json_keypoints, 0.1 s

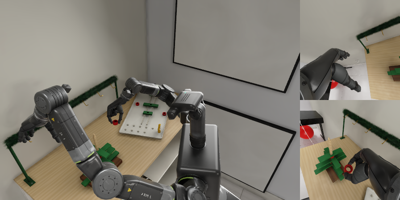R 477 -161 267, -8 41 -91, 98 19 -1, 14, tips 15 26 124, 16 65 125, 6 45 63, -10 43 56, -22 42 51. L 595 202 479, 0 0 -100, -100 0 0, 96, tips 15 12 123, 21 -106 124, 4 -106 125, -13 -107 122, -28 -104 102. Base. Camera 90 654 1031, 18 -79 -58, -98 -21 -2
{"right": {"points": [487.5, -210.5, 375.4, 460.7, -163.9, 266.7, 494.2, -157.5, 266.5], "thumb": [15.0, 25.9, 124.4], "index": [15.9, 64.9, 125.4], "middle": [6.3, 45.1, 62.9], "ring": [-10.0, 43.1, 55.7], "little": [-21.8, 41.7, 50.5]}, "left": {"points": [595.1, 201.3, 598.5, 536.6, 201.6, 478.8, 652.6, 201.7, 478.3], "thumb": [15.1, 12.0, 123.1], "index": [21.1, -105.6, 124.2], "middle": [4.0, -106.2, 125.3], "ring": [-12.5, -106.9, 121.5], "little": [-28.1, -104.4, 102.2]}, "base": [0.0, 0.0, 0.000]}

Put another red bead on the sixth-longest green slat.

{"right": {"points": [508.4, -160.3, 405.0, 494.1, -110.3, 296.3, 514.0, -108.5, 296.4], "thumb": [15.8, 38.1, 121.6], "index": [17.2, 53.8, 122.3], "middle": [6.3, 45.2, 62.9], "ring": [-10.1, 43.4, 55.5], "little": [-21.5, 41.7, 50.5]}, "left": {"points": [595.1, 201.6, 598.5, 536.6, 201.8, 478.7, 652.6, 201.9, 478.3]}, "base": [-0.1, 0.0, 0.000]}
